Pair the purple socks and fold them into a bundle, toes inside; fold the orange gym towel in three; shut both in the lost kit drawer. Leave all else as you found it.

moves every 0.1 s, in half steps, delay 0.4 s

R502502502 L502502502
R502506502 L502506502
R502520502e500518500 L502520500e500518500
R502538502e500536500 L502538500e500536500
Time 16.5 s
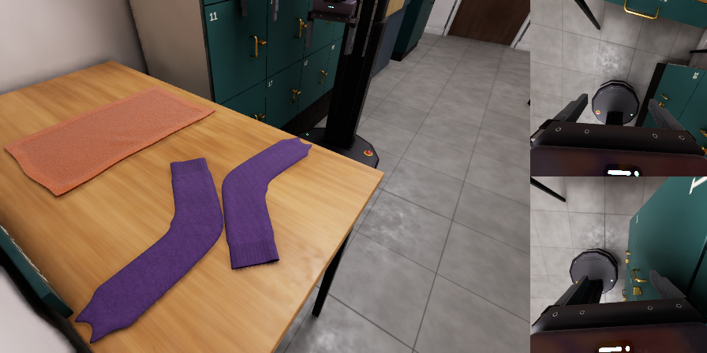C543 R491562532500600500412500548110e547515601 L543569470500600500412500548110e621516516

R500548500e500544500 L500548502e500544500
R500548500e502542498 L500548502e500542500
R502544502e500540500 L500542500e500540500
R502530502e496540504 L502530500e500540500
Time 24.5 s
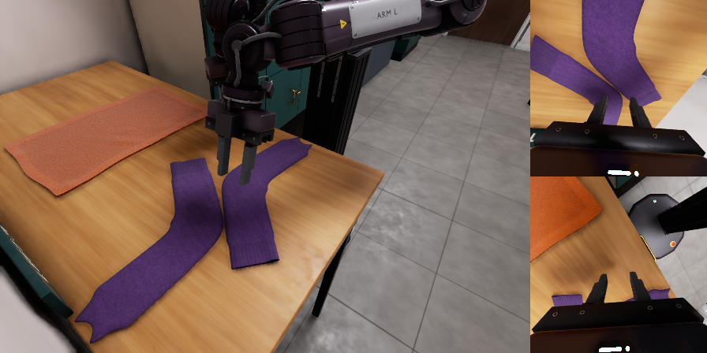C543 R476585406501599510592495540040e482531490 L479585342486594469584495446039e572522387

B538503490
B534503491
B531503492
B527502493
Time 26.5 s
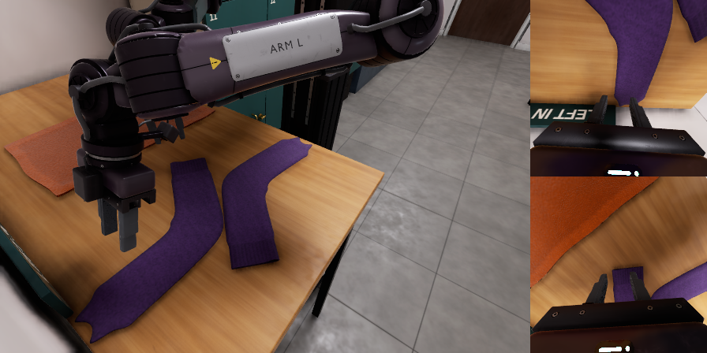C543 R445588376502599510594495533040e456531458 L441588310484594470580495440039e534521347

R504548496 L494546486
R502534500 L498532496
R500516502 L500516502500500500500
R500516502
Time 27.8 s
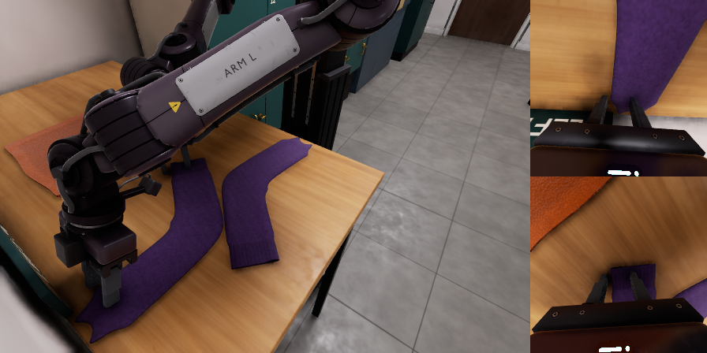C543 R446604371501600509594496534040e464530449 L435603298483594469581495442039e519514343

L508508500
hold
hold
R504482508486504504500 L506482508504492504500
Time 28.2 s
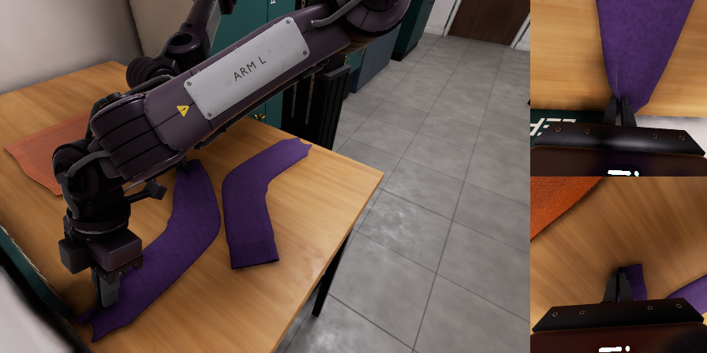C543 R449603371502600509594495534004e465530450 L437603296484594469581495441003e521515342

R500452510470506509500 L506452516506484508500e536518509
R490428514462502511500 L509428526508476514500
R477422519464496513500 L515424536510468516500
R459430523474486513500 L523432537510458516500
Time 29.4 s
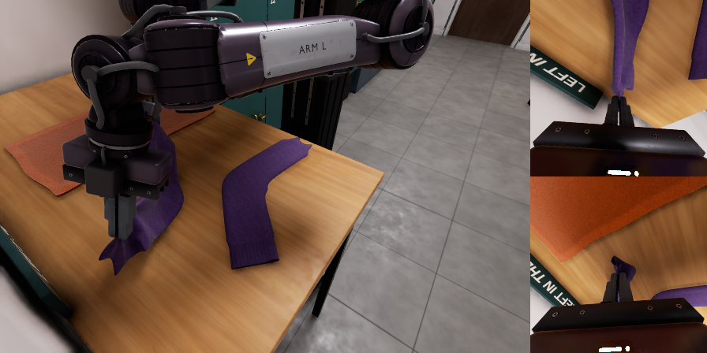C543 R434578380489596476584522550003e466531478 L447578310479594473598520493002e539527358

hold
R502502500500500502500 L500502502
hold
hold
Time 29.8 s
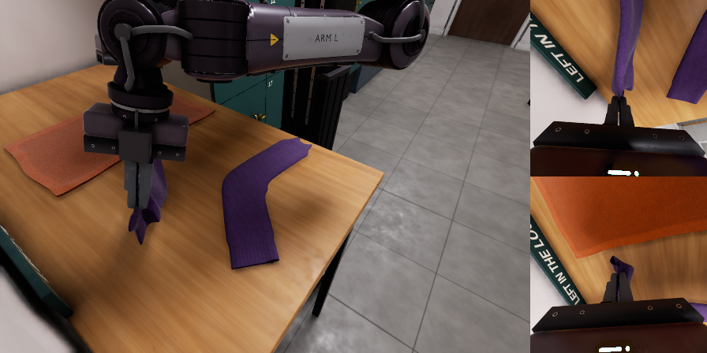C543 R425572385486595472573529562003e470530480 L452571316479594473595526519002e543530367

hold
B498501505
B494502517
R502500502 B489504532
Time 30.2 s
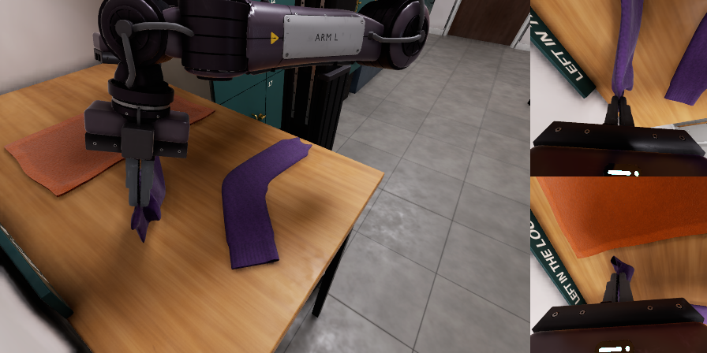C543 R425571385486595472572529563003e469530481 L452571316480594473594526520002e543530367

B484506547
B479508558
B476509565
B476509568
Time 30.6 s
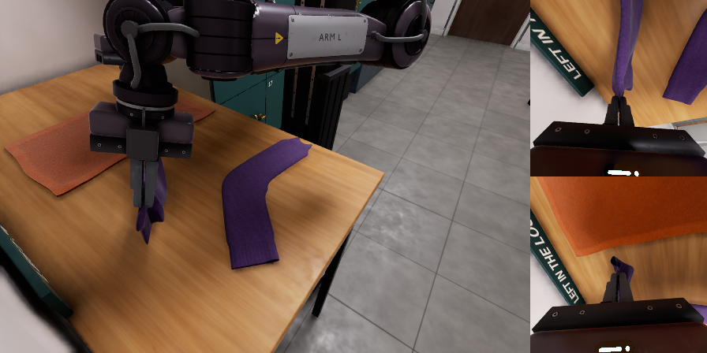C543 R427572384487595472571529564003e470530480 L455571315480594472594526522002e546530368

B476508568
B478507563
B481507554
B486505541
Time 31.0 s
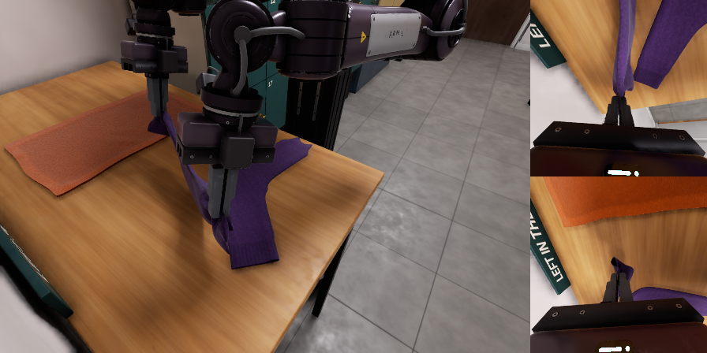C543 R445571374491595470559529575003e471530476 L485571311485594469589526538002e565530378

B491503526
B497501511
hold
hold
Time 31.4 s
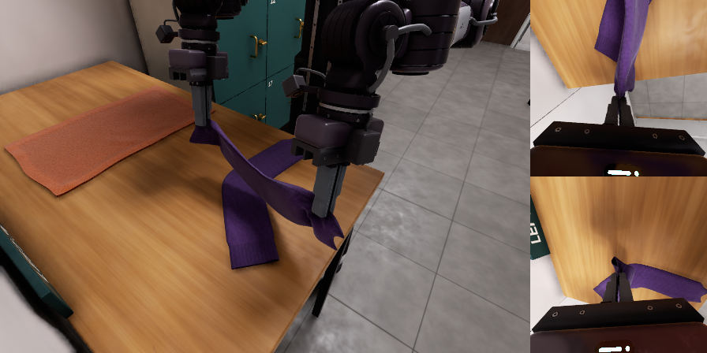C543 R468571367497595469544529585003e474530472 L519571313491594467580527554002e584530394

hold
hold
hold
hold
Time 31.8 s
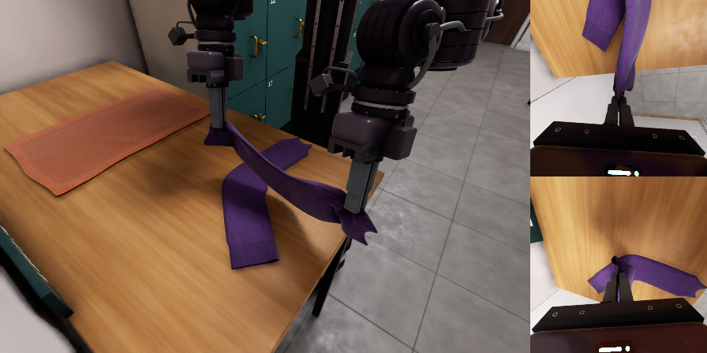C543 R474571365498595469540529587003e474530471 L527571314493594467577527558002e589530398

hold
hold
hold
R474500489500482512500 L503500532502482510500
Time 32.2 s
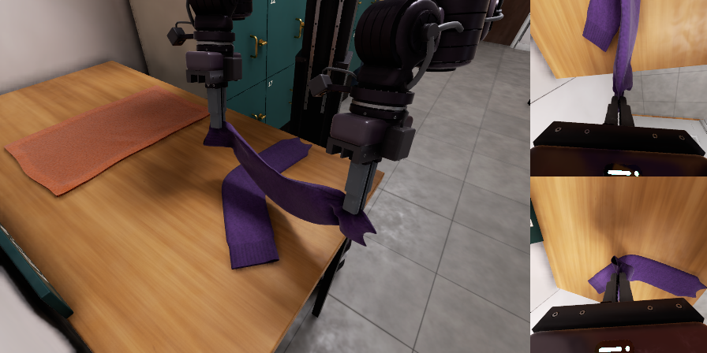C543 R474571365498595469540529587003e474530471 L527571314493594467577526558002e589530398

R447500474501462524500 L506500564505462520500
R435500464501450528500 L503502584507450524500
R435502458501446526500 L501502592509446524500
R440502450501442524500 L495502596509444524500
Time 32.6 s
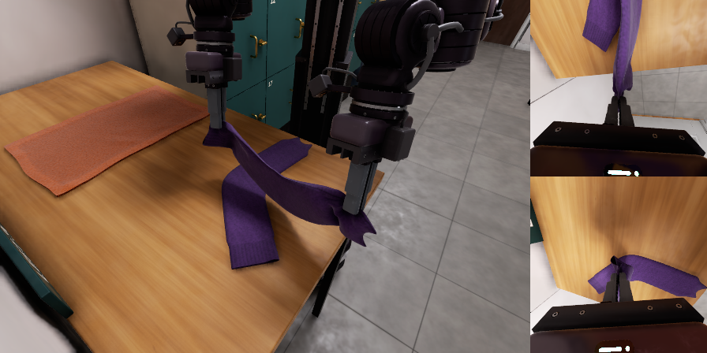C543 R473571365498595469540529587003e474530471 L527571314493594467577526558002e589530398

R448500446503440520500 L487502600509442524500
R458500447505442518500 L475502603511442524500
R468500449503442518500 L465502603513444526500
R478500449503442518500 L457502601517446528500
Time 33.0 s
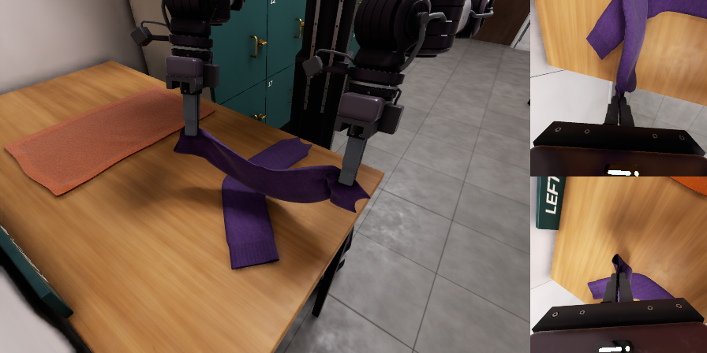C543 R460571358491594468502532595003e471531464 L527571331488594468548534581002e595530413

R487500452502444516500 L449502602521446529500
R495500456502446516500 L441502598523446527500
R503502458502446516500 L435502592525448527500
R509502462502446516500 L427502588529450525500
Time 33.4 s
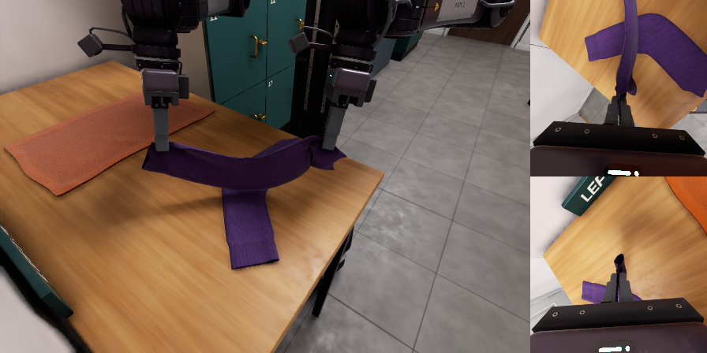C543 R451571346492594467456527586003e473532452 L523571353485594470502531595002e608526416

R517500467500446516500 L420502584531450521500
R523500473500444516500 L414500579533448517500
R527502479500444516500 L412500575534448515500
R538504485500446516500 L412504571534450513500
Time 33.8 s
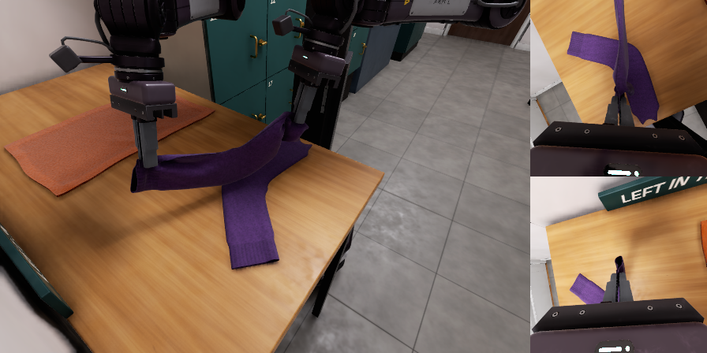C543 R449571335495594466422517560003e470531441 L510571374475594478459511591002e609526414

R548508493500448516500 L424510564532454507500
R568524502500466510500 L485526544518474497500
R586542507500484504500 L553544524502498488500
R590552507 L588554509498510486500
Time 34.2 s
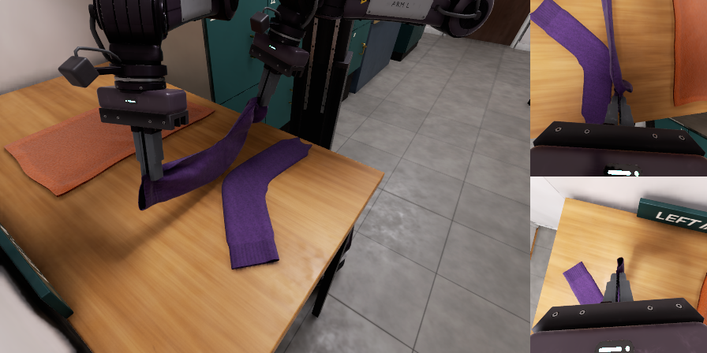C543 R454571328498594466403506522003e467529435 L492571391469595490428483567002e594530418

R586554501 L592554501502514486500
R576556492 L586558491504516486500
R569558482500500500500 L579560480504518486500
R565560470502500500500 L575560470504518486500
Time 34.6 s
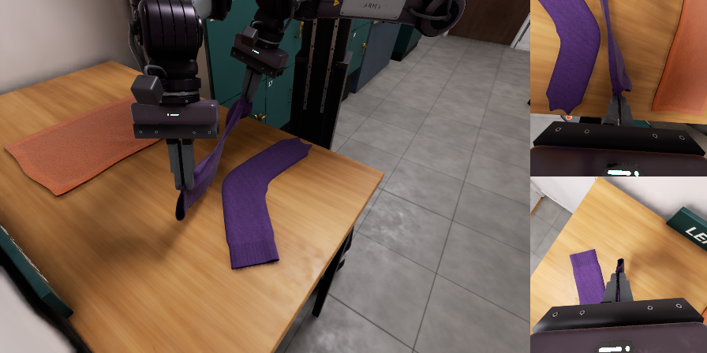C543 R467576328499594466400498495003e464529435 L487577401472596497416477548002e589531422

R561558464502500500518 L571558464504518488518
R543544465502500500500 L551548462504516490500
R525530469502500500527 L529534467504510492527
R513520476 L515522476502506492500
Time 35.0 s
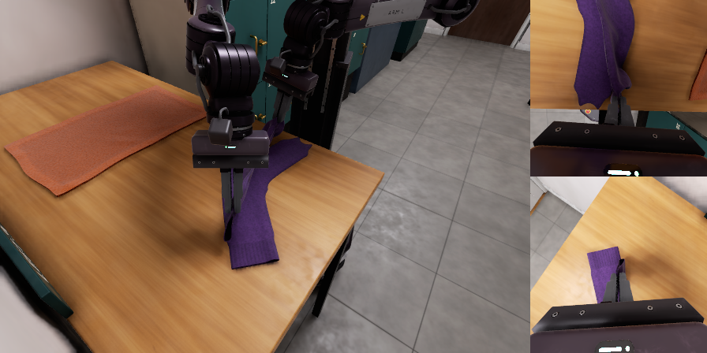C543 R485589326499594466400497495003e464528431 L506589399482598502420484558002e598527432

R508514486502498500500 L510514486502504494500
R504506494 L506508492
hold
hold
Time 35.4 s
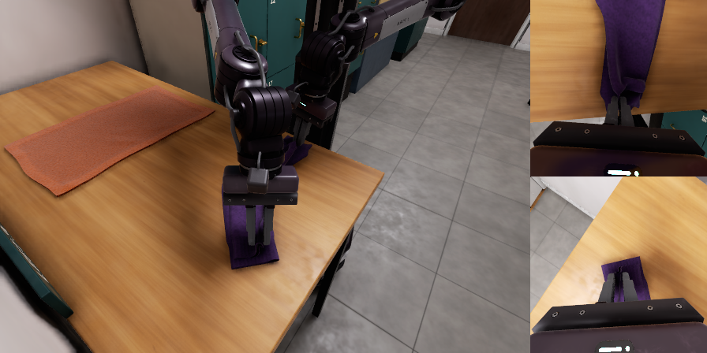C543 R495599318499595468400497495021e470523418 L517599391490599507426488566002e595526438

L500500502
R500502502
hold
hold
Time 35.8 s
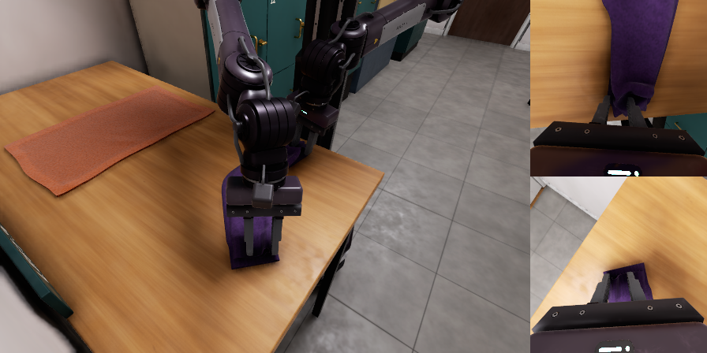C543 R496600315499595469400497494030e472521415 L519601389492599508427489567029e594527437

hold
R518502505 L514502490
R538498509 L527500475
R552480512 L537480465500502500500
R549458517500504498514 L541460463498504500505
R509452534502522496500 L531454479496514500500
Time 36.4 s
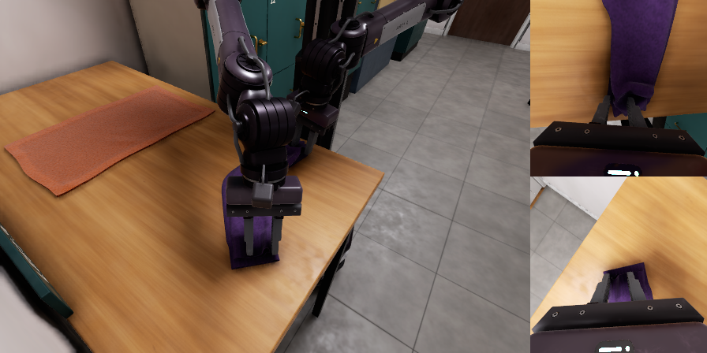C543 R495601315499595469400497494030e472521415 L519601388492599508427489567029e594527437

R460458553504542494532 L520460497496526498510
R426472564504552494500 L512474506496534496500
R412486569506556492540 L506490510494538496506
R408494569506560492538 L504496512494538496500
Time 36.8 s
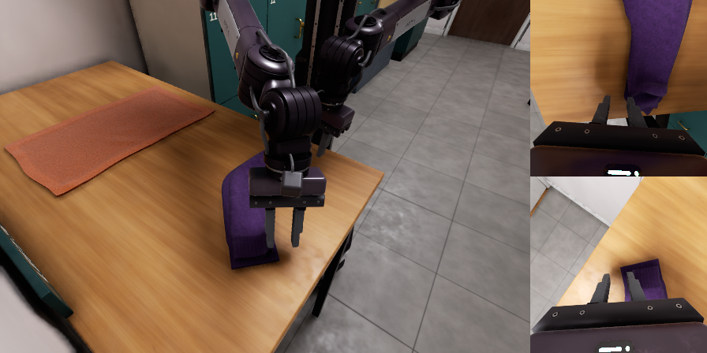C543 R505596318500595469400498495030e475522417 L526596381492599507428489568029e594526439

R410496569506560492540 L506496514496538498505
R410496571508560492500 L506496514496538498500
R410496571508560494523 L506498514494538498503
R412498571506560494500 L502500512494540498500
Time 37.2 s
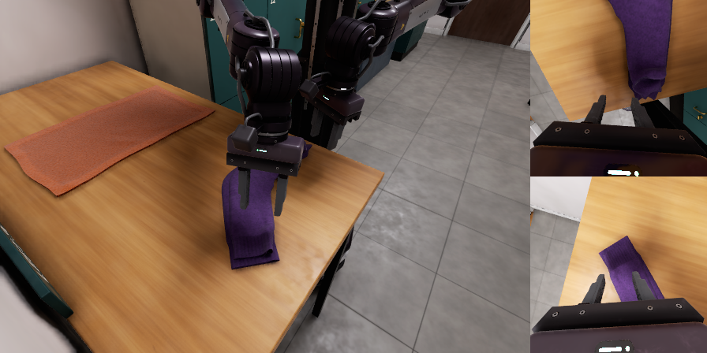C543 R492589330494596474405503531056e470528431 L529590382496600505446493584045e600525437

R414500571504558494500 L496500512496540498500
R416504573504558494500 L490502514496540500500
R418506574504560494500 L486504514496540500500
R420508576504560494500 L480506515498540500500
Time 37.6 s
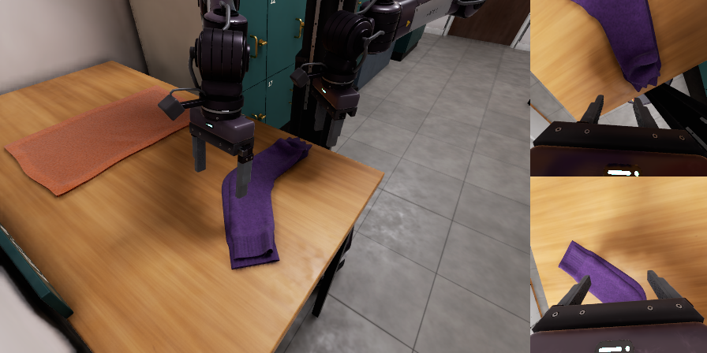C543 R473587346490598482429506570108e468531445 L531589384499600502472498596053e606525434

R420510576504558496500 L478508515498542500500
R420510574504558496500 L478508515498542502500
R420510574504558496500 L480508515498540502500
R422510574504558494500 L480506517498540500500
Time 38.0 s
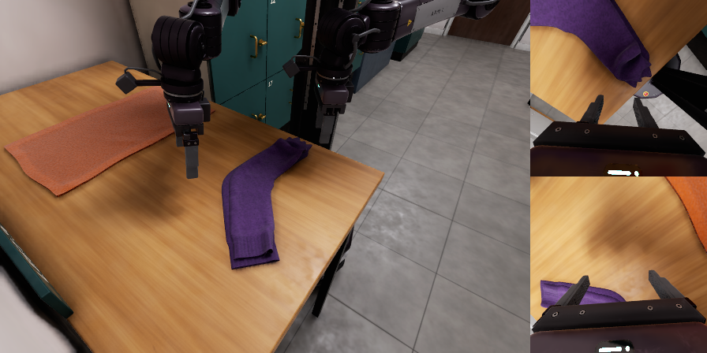C543 R454588362490599489467507594108e469532457 L529589387499600499503501600053e609525429

R424510574504558494500 L478506515498540500500
R430510570504554496500 L480506513498538502500
R438508560504546498500 L482506513498534502500
R453506545502534498500 L488506510498526500500
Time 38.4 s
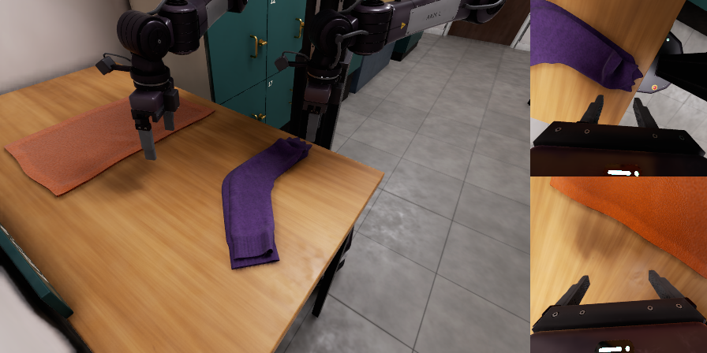C543 R437589378491600497512504599108e473531464 L524590390498600497534503594053e608526424

R469504531500524498500 L492504506498516500500
R484504516500512500500 L498502504500508500500
L500502502
hold
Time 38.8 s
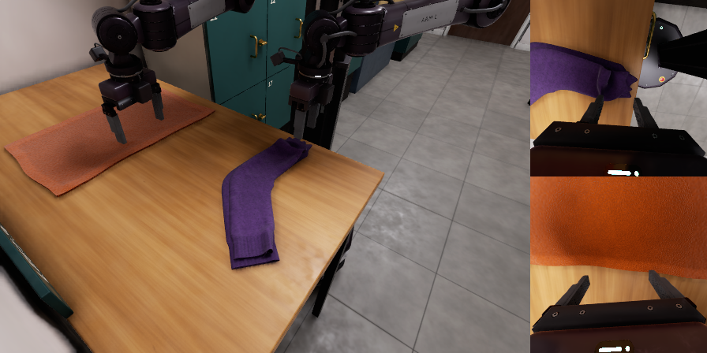C543 R421591393495600502550501586108e476531463 L520591393497600496560505580053e607527420

hold
hold
hold
L502502500
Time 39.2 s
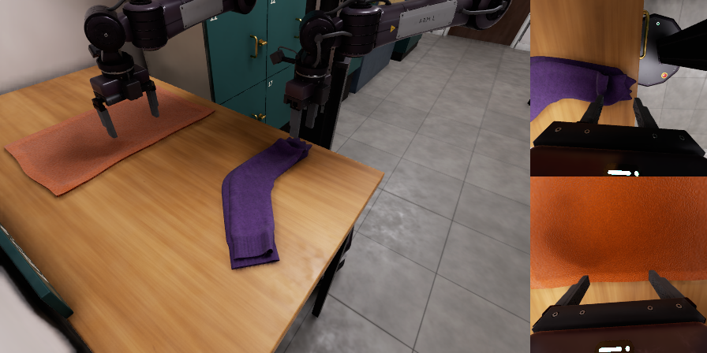C543 R417592398496600503560500580108e477531462 L519592393497600496566505575053e606527418

hold
hold
hold
L500538510500498500496
L499570518500496500500
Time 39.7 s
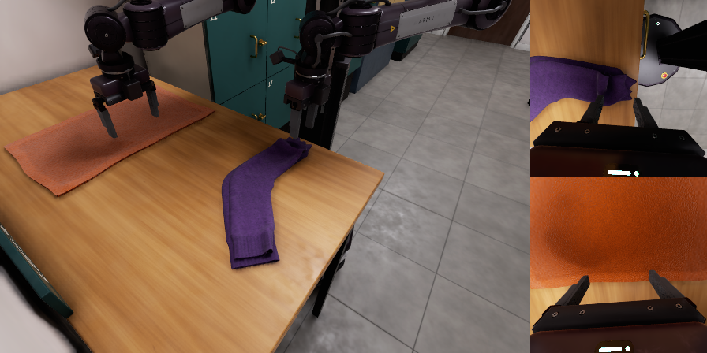C543 R417592398496600503560500580108e477531463 L519592393497600496566505575053e606527418

L500562512
L500538504
L496518498500500502484
L492508492500500500490
L492508488500500498490
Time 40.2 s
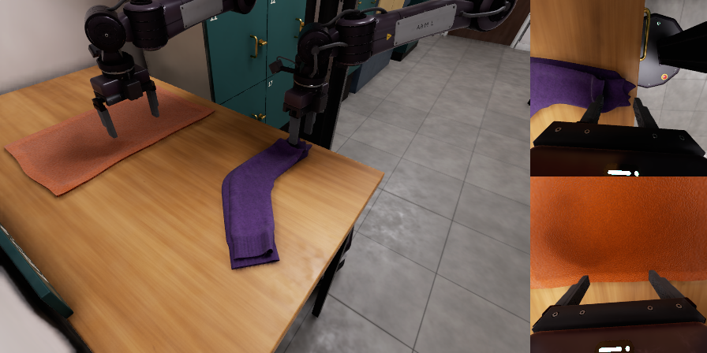C543 R417592398496600503559500580108e477531463 L518599395497600496565505576053e606527414

L492508486500500500490
L492508486502500500490
L492508488502500498490
L498508496500500498490
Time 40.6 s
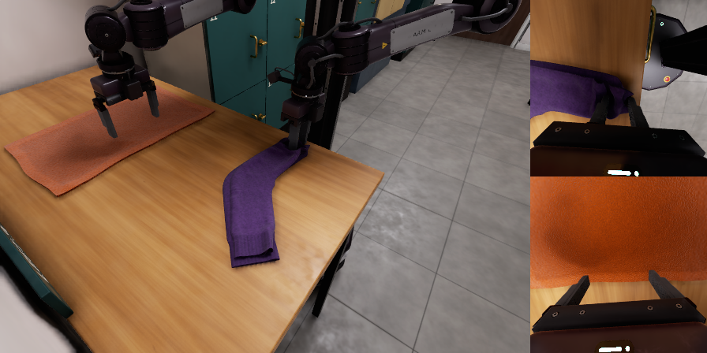C543 R417592398496600503559500580108e477531462 L517603395496600496565506576033e605528411

L500508498500500498490
L502508500502500498490
L502508500502500498490
L502508500500500498490
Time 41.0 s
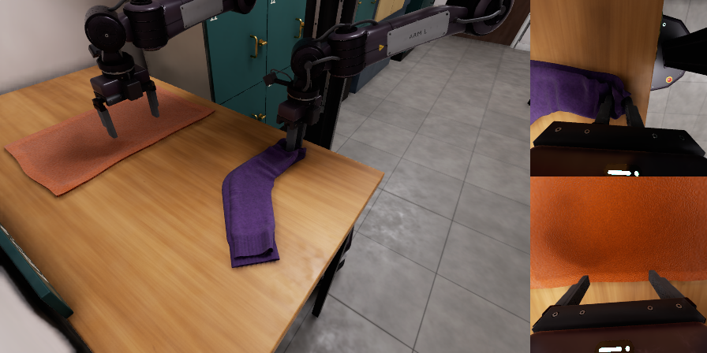C543 R417592398496600503559500580108e477531462 L515603392496600496565506576023e602529412

L506510504500500498493
L504510502500500500492
L504510502502500498492
L504508502502500498493
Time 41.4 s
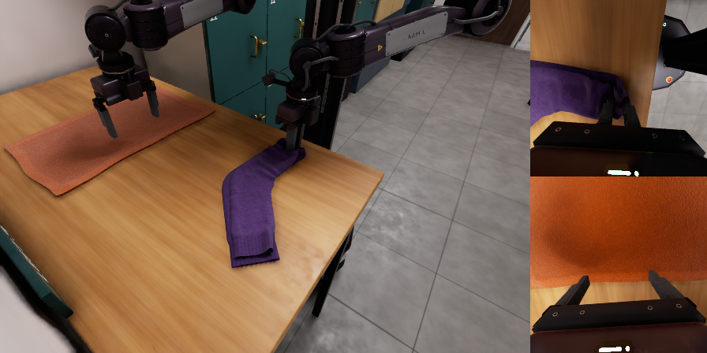C543 R417592398496600503559500580108e477531462 L514603391496600496564506576014e601529412

L506510504502500498495
hold
hold
hold
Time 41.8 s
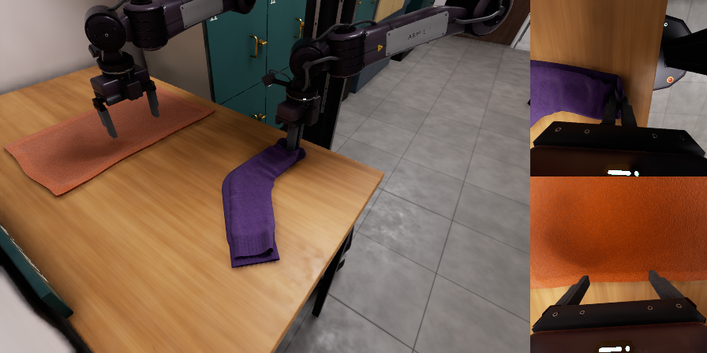C543 R417592398496600503559500580108e477531463 L514603391496600496564506576006e601529412

hold
hold
L500474490496506484500
L491438472493510472500
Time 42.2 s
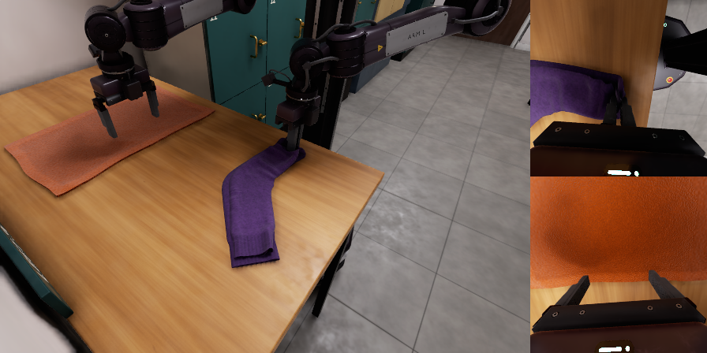C543 R417592398496600503559500580108e477531463 L514603391495600496564506577004e601529412

L468428449495508478500
L454440435498504488500
L448470426498500494500
L448500422
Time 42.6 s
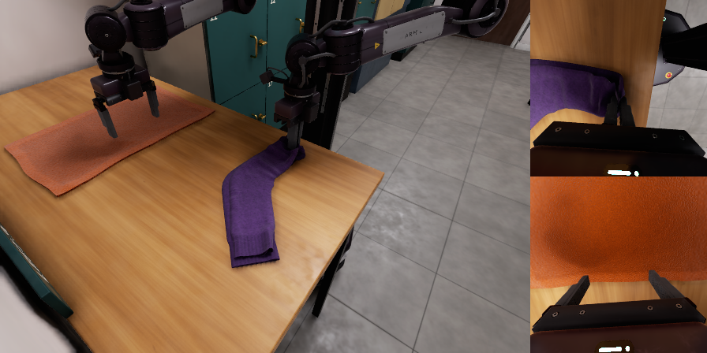C543 R417592398496600503559500580108e477531463 L514599389503600494567503575004e600529411

L454530427
L462550441500502500526
L477542463
L489524482498500502500
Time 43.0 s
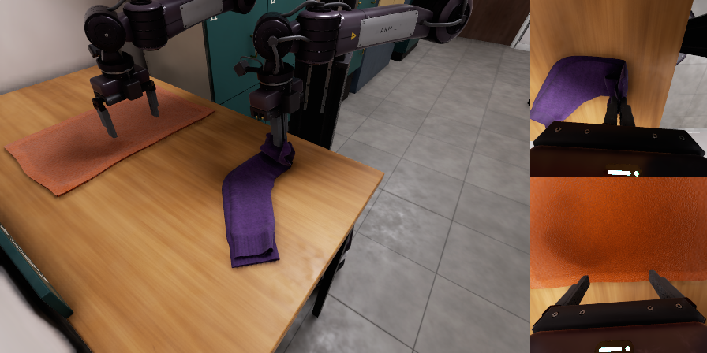C543 R417592398496600503559500580108e477531463 L503589374511599492568498573004e583532410

L498510496
L502504500
hold
hold
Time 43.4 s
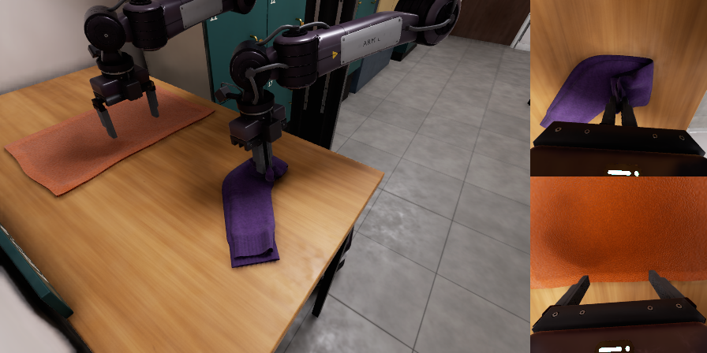C543 R417592397496600503559500580108e477531463 L496597363512599492569498573016e572530400

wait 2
R500532502 L479502477
R498560502 L461494451
R496562502500502500500e511502482 L472462447
R502544498500502500500 L507436458500496500503
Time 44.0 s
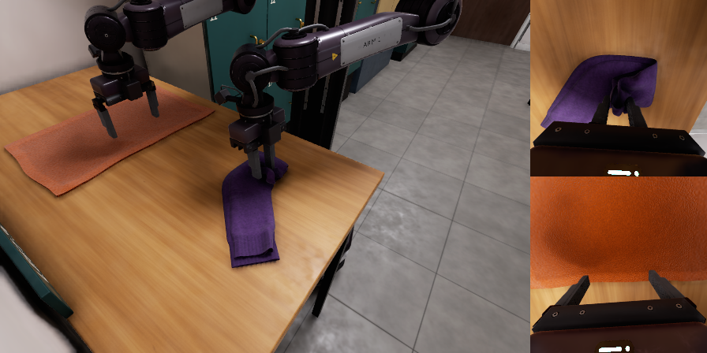C543 R417592397496600503559500580108e477531463 L496598363511599491569499573030e572530399

R522522489 L551452462500478504500
R543508475 L583484457500462506505
R553508466 L597504451502452506500
R553508464 L595506451502450506500
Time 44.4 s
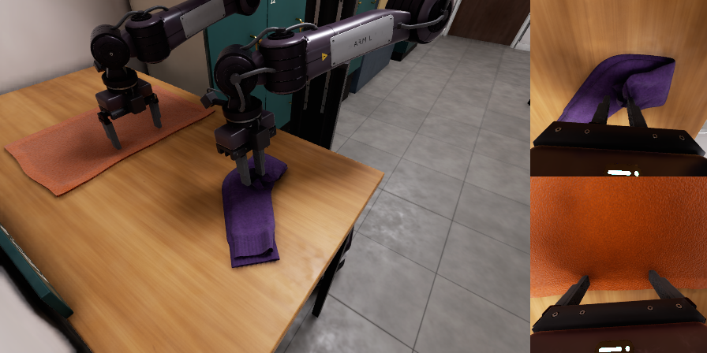C543 R416601397496600503560500580108e479532459 L490594354511599492569498573030e565528395

R551508466 L595504453500452506500
R551508468 L593502455500452506505
R553508466 L595504453500450506500
R553508466 L595504453500452506500
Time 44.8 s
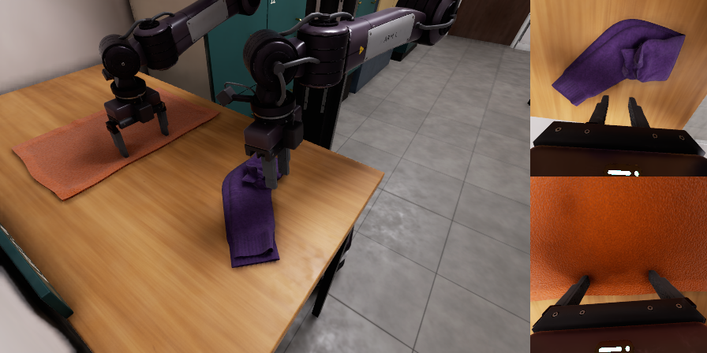C543 R423603393496600503560500580108e479532459 L505588345509599495549500587035e572530400

R553508464 L595502453500452506500
R553508466 L591502453502452506505
R551508466 L591504453502452506500
R551508466 L593504451500452506500
